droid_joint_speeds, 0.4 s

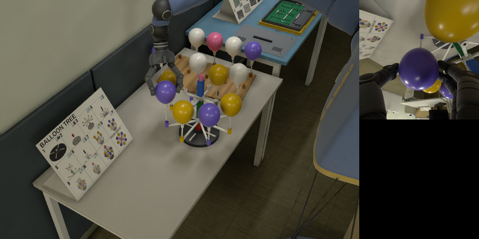R joints 98 32 -114 81 -63 35 -77, 831 -147 1037, -25 37 -89, -78 -62 -4, 86, tips 0 -56 177, 15 52 178, -15 52 178. Torso joints 842. Base. Camera 218 1142 2138, 29 -69 -67, -92 -39 -1

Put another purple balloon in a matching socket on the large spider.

[-0.02, 0.00, -0.01, -0.01, 0.01, -0.01, -0.01, 0.53, 0.000, 0.000, 0.000, 0.000, 0.000, 0.000, 0.000, 0.000, 0.000, 0.000, 0.000, 0.000, 0.000]
